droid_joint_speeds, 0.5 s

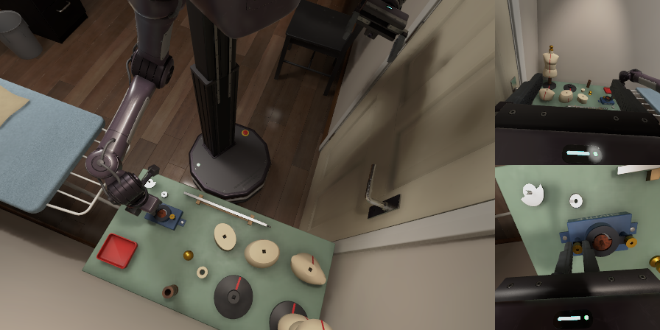R joints -20 4 57 87 -62 -69 68, 189 -496 63, 0 0 -100, 89 45 0, 15. L joints -38 29 38 140 -65 30 -135, 326 150 483, 40 -91 -7, -91 -41 10, 110. Torso joints 931. Base. Camera 500 -417 886, -26 31 -92, 63 77 8

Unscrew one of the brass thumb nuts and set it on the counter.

[-0.35, 0.47, -0.50, -0.03, -0.13, 0.50, -1.10, 0.92, 0.00, 0.00, 0.00, 0.00, 0.00, 0.00, 0.00, 0.00, 0.000, 0.000, 0.000, 0.000]
